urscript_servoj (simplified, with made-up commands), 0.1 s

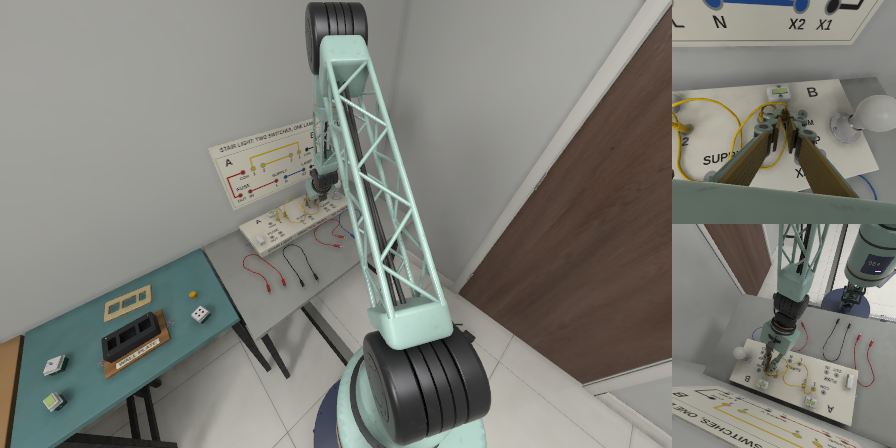R joints 27 53 111 -12 -23 2, 870 -394 879, 59 -21 -78, -29 -96 4, 11. Torso joints 197. Base. Camera 42 157 1631, 55 -47 -69, -65 -76 0
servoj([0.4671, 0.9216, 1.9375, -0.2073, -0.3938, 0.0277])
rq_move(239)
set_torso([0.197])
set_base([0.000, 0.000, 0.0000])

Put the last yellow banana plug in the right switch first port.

servoj([0.4665, 0.9348, 1.9291, -0.2051, -0.3894, 0.0256])
rq_move(255)
set_base([0.000, 0.000, -0.0001])
